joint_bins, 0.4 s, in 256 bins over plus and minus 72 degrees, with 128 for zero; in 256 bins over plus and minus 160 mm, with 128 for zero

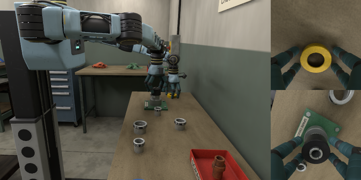R joints 89 -12 -105 57 97 -76 45, 473 114 95, 0 0 -100, 92 40 1, 47, tips 19 -32 131, 19 31 131, -19 32 131, -19 -31 131. L joints 75 30 -92 50 -94 74 -55, 598 273 16, 0 0 -100, 24 -97 0, 62, tips 19 39 131, 19 -39 131, -19 -39 131, -19 39 131. Torso joints 785. Base. Camera 345 -790 351, 2 96 -27, 100 -2 0

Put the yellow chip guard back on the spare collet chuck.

125 128 131 127 123 126 43 108 128 128 128 128 128 128 128 128 128 128 128 128 127 127 128 127 128 127 127 142 128 128 128 128 128 128 128 128 128 128 128 128 131 128 128 128
